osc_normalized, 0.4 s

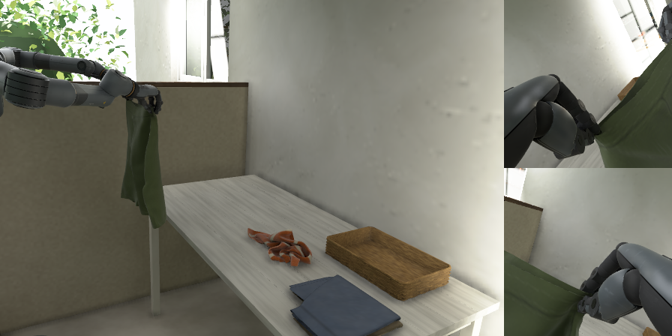R 616 -149 1338, 37 42 -83, 87 16 47, 0, tips 15 38 124, 24 51 125, 6 52 125, -13 47 121. L 616 204 1343, 28 -41 -87, -72 51 -47, 0, tips 11 -41 121, 23 -47 124, 6 -50 125, -13 -48 121. Base. Camera 154 -1690 1548, 49 83 -27, 86 -50 4

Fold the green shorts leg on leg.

[-0.001, 0.004, -0.149, 0.000, 0.000, 0.000, 0.99, 0.000, 0.000, 0.000, 0.000, 0.000, 0.000, 0.000, 0.000, 0.000, 0.000, 0.000, 0.000, -0.002, 0.002, -0.143, 0.000, 0.000, 0.000, 1.00, 0.000, 0.000, 0.000, 0.000, 0.000, 0.000, 0.000, 0.000, 0.000, 0.000, 0.000, 0.000, 0.000, 0.000, 0.000]
